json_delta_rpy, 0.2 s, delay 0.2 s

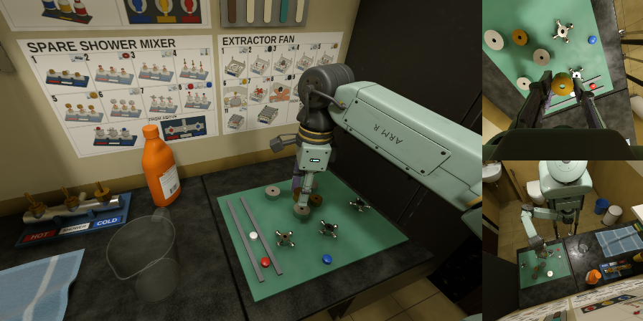R 564 -246 146, 0 0 -100, -94 35 0, 36. Base. Head -13 34. Camera 242 -21 488, 80 -19 -57, -23 -97 0

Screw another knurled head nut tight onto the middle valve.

{"arm": {"position": {"x": 13.2, "y": 43.7, "z": 12.2}, "rotation": {"roll": 0.2, "pitch": 0.0, "yaw": 7.8}, "grip": 0.21}}
